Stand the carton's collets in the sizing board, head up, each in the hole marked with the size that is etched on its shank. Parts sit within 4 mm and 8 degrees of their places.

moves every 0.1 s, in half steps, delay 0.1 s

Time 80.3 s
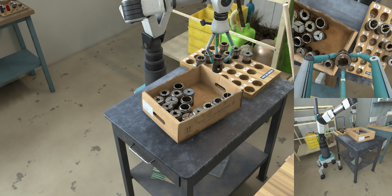C539 R570696570500600500589500546051t500469699i527516699m472516699e478625565

R502500631500536500500i475484491
R502506628502536499500
R502514616503528500500
R502522596503520500500
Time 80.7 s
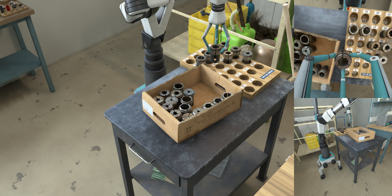C539 R570697592500600499596500526051t500469699i527516699m472516699e482619569

R501524563e519494508
R500522536
R500512516
R501504507500500500500
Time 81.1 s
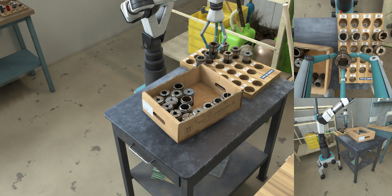C539 R570702603500600500598500520051t500469699i527516699m472516699e485618570

R500498503
hold
hold
hold
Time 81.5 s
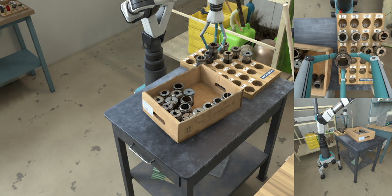C539 R570702603500600500598500520051t500469699i527516699m472516699e485618570

R500510503
R498528504499500498500
R498562504498500497500
R498586504
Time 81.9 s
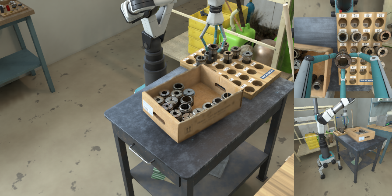C539 R570707603501600500598499520051t500469699i527516699m472516699e486621569

R497592505498500497500e512540483
R498580504e512536486
R498562504e510528490
R498550504e508524491
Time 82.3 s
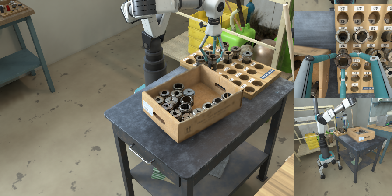C539 R570722603502600499598499520051t500469699i527516699m472516699e488627567

R500542503
R501536504
R501522504
hold
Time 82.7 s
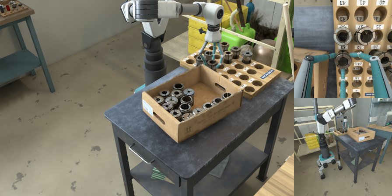C539 R570730603502600499598498520051t500469699i527516699m472516699e490630566

hold
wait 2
R500498503t500514497i481488494m520489494
R500494503t500505499i493496498m507496498
R500484503t500499500i501500500m499500500
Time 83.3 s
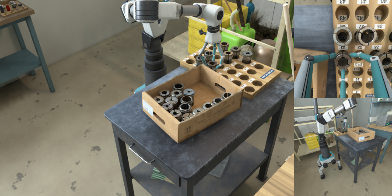C539 R570730603502600499598498520051t500469699i527516699m472517699e490630566

R500468503t500499500i501501500m499500500
R500440503t500499500i501501500m499501500
R496414498498498501500t500499500i501500500m499501500
R484404477501494502500t500496500i503502500m498501500e458468505
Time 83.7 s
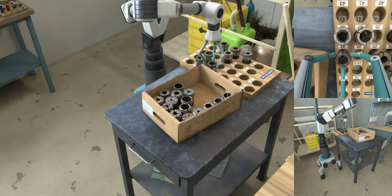C539 R570724603502600499598498520055t500467699i529517699m470518699e488627566

R472408448501490502500t500496500i503502500m497501500e436478497
R455432418504486502500e418498486
R443456400504480502500t500498500e410518480
R437478389504478505500i501500500
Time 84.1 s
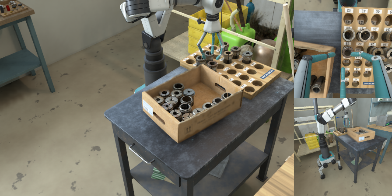C539 R565710593502600500596498527062t500463699i532519699m467519699e475625565

R436492387504476505500
R438496386504476505500
R438498386502474503500e432534488
R436498384502476503500
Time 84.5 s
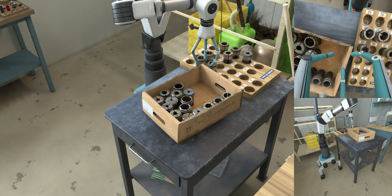C539 R554708573500600503592499540064t500462699i533519699m467519699e461632562

R438498386501476504500
R438498386502476506500
R438500386502476506500e462524497
R438502386501476504500
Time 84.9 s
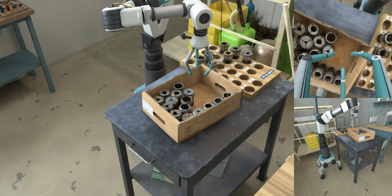C539 R543708553497600505585500553064t500462699i533519699m467519699e453637561

R437508389501478504500
R444518401500482503500
R453528418500488503500
R469530448
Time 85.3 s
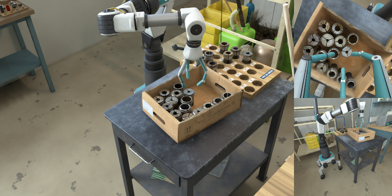C539 R532711534494600507578500563064t500462699i533519699m467519699e449641560

R484524474
R495516494
hold
hold
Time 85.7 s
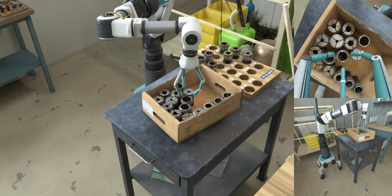C539 R529715529494600506577501564064t500462699i533519699m467519699e448643560

R501498504500502500500
hold
hold
R500496503
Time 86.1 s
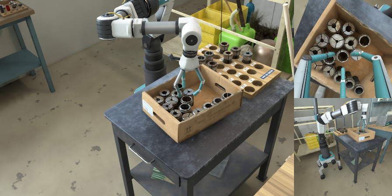C539 R529716529494600506577501564064t500462699i533519699m467519699e448643560

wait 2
R501504502
R501514502e504502499
R503530500
R502540503499502498500
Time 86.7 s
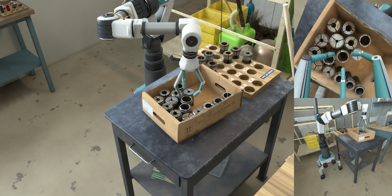C539 R529718529494600506577501564064t500462699i533519699m467519699e448643560

R502544503
R500540503
R500532503
R500524503t500502500i498499500m502499500
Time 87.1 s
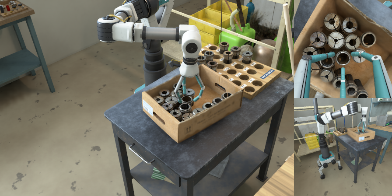C539 R529725529494600506578501563064t500462699i533519699m467519699e448646559

R500518503t500503500i496498499m504498499
R500512503t500510499i487493498m513493498
Rt500501500i498499500m502499500
Rt500498501i501501501m498501501
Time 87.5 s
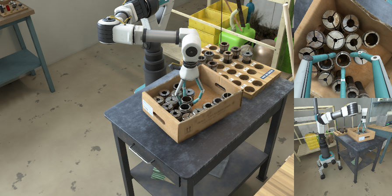C539 R529728529494600506578501563055t500466699i530517699m472516699e448647559

Rm497502501
Rt500507499i491495498m509495498
Rt500516496i481489495m520489495
Rt500521495i473484492m527484492
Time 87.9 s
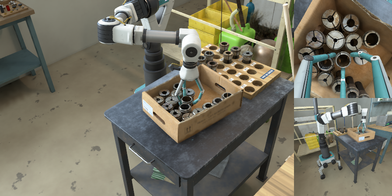C539 R529729529494600506578501563052t500468699i529517699m472516699e448647559

Ri475485492m525486492
R500488503i474485492m525485492
R500474503
R500448503e502478503
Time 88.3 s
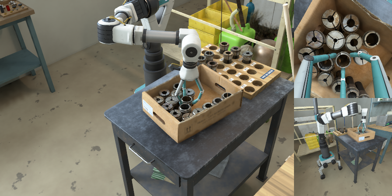C539 R529728529494600506578501563051t500469698i528516699m473516699e448647559

R500418503
R501386504
R502368506
R504368525e507454512
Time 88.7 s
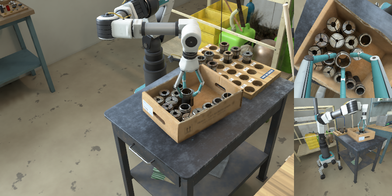C539 R529711529495600506578501563051t500469698i528516699m473515699e448641560

R508384558
R511412594
R515442621
R517470634501500502500e495476509
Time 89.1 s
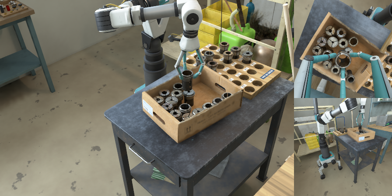C539 R531695541495600505578501563051t500469698i528516699m473515699e447634563

R519486640
R519492643
R519496643
R518496642e516476508
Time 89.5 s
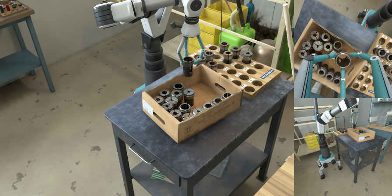C539 R535694565494600505578501563051t500469698i528516699m473515699e448630564

R518496642e523470510
R519496643e532466511
R519496643e540464512
R519496643e544460514
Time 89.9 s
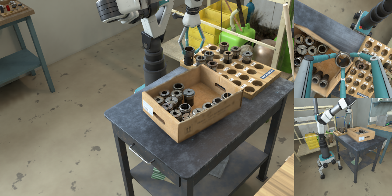C539 R538694590494600505578501563051t500469698i528516699m473515699e454624566

R518496642
R519498640
R519502640i475486492m526487492
R519510633e571458528
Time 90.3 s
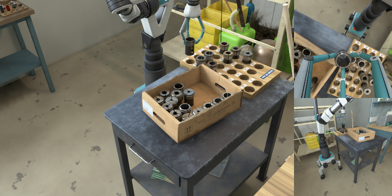C539 R542694614494600505578501563051t500469698i528516699m473516699e465615570

R516520623
R511526594
R508526558
R504520528
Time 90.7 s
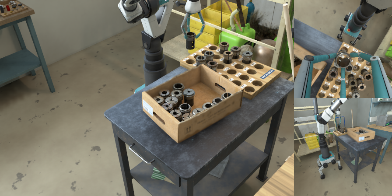C539 R544699631494600505578501563051t500469698i528516699m473516699e476610574

hold
hold
hold
hold
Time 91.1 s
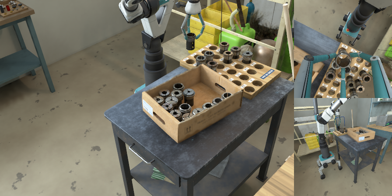C539 R544700632494600506578501563051t500469698i528516699m473516699e477610574

hold
R500512503
R500532503500502500500
R500564503499502498500i474486492m525485492e517522489
R500586503e522528485
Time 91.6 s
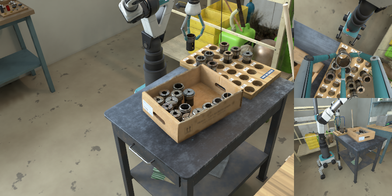C539 R544704632494600506578501563051t500469698i528516699m473516699e478612573

R498580504e521520491
R497562510e515460532
R498542507e510390589
R499532506e515356631
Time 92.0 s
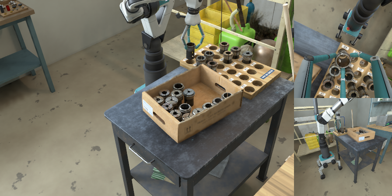C539 R544717632494600506578500562051t500469698i528517699m473516699e483607578

R501532502499500498500e524366647
R503536498e538398638
R503538498e545430618
R500538500i476487493m527487492e548456592
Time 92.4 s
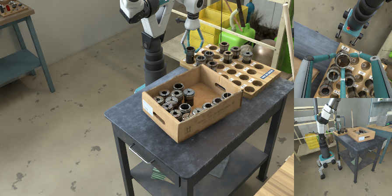C539 R544723632495600506578500563049t500469698i525516698m473515699e489587602

R498530501i479488494e536478558
Re520492528
R495508504500500500500i483489495
R495506504
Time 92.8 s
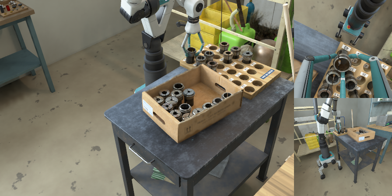C539 R545727632496600506578500562043t500472698i522514697m475514698e493584610

hold
hold
R498496504e498506484
R500488503t500514497i483488495m524487492e489510473
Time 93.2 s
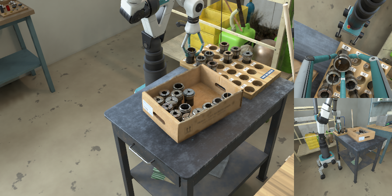C539 R545727632496600506578500562043t500472698i522515697m475514698e492584609

R500486503e487514467
R501490502e488514469
R501498502i480489493m521486492e496516472
R500508503e504516476
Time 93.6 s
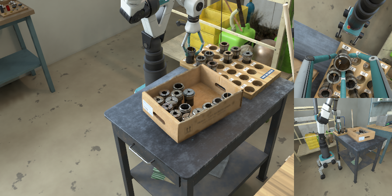C539 R545726631495600506578500562043t500471698i524513698m477515698e491585605

R500514503e512508493
R500514503e517500509
R498512504e516498513
Ri482490494m522486492e508500507
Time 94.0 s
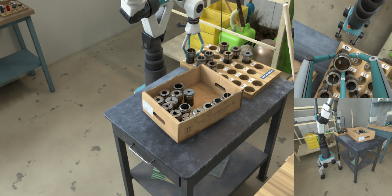C539 R545729631495600506578500562043t500471698i523513698m476514698e493586606

hold
hold
hold
R500498503500498500500t500512497i486492496m516489495
R500496503t500504499i495497499m506496499
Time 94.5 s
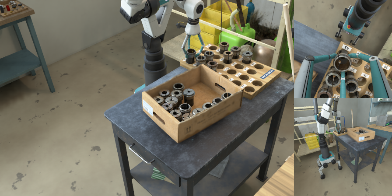C539 R545729631496600506578500563043t500471698i523513698m476514698e494586606

R500486503t500499500i501500500m499500500
R500470503t500499500i501500500m499501500e468508466
R500440503t500498500i501501500m499501500e439524433
R499414496t500501500i499500500m501500500e417542405
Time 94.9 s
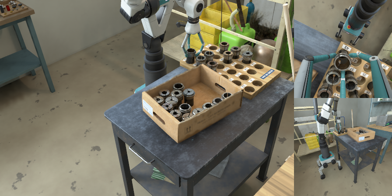C539 R545725632495600506578500563051t500468698i526515699m472516699e489587602

R495404465499498498500t500498500i501501499m500500499e400568383
R492412429t500493500i507504499m495503499e396584381
R488438397498496501500t500491501i509505500m493504500e403596388
R485462379500494503500t500493501m494503501e415596406
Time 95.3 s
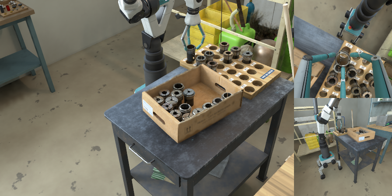C539 R544710621496600505577499564064t500461699i533519698m468519698e471599583

R485484372498494504500t500499501i502501501m498501501
R485494369497494502500
R484498370497494502500
R485498372497492502500
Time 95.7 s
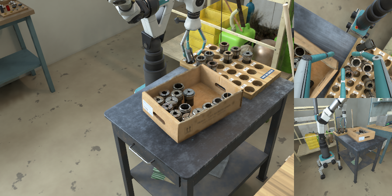C539 R541708599495600505574500567068t500460700i535520699m465520699e459612572

R485498369497492502500e454566465
R485498369498492501500e461562470
R485498369498494501500e467554475
R484498370497494502500e476538483
